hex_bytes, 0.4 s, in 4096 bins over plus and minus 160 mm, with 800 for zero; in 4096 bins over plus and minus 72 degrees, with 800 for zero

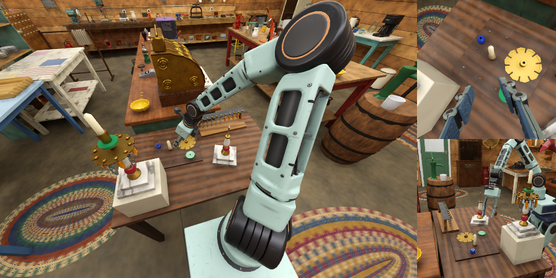R -151 549 485, -40 89 20, 46 1 89, 52. Base. Camera 1522, 0 74 67, 100 0 0

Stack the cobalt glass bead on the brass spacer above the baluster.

B427D4B808227F97C89FA800800800
